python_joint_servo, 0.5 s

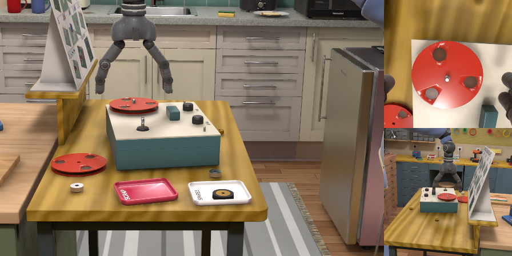R joints 125 22 -118 97 -73 30 -41, 791 -83 143, 0 0 -100, -93 -38 0, 149, tips 0 -86 177, 15 85 178, -15 85 178. Torso joints 549. Base. Camera 355 1443 512, 18 -94 -29, -98 -19 2
arm.servo_j([2.178, 0.387, -2.063, 1.688, -1.270, 0.518, -0.720])
arm.gripper.move(0.149)
arm.move_thumb(0.000, -0.086, 0.177)
arm.move_index(0.015, 0.085, 0.178)
arm.move_middle(-0.015, 0.085, 0.178)
torso.move(0.549)
base.move(0.000, 0.000, 0.000)

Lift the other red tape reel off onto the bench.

arm.servo_j([2.153, 0.387, -2.064, 1.696, -1.258, 0.494, -0.709])
arm.gripper.move(0.139)
arm.move_thumb(0.000, -0.082, 0.177)
arm.move_index(0.015, 0.080, 0.178)
arm.move_middle(-0.015, 0.080, 0.178)
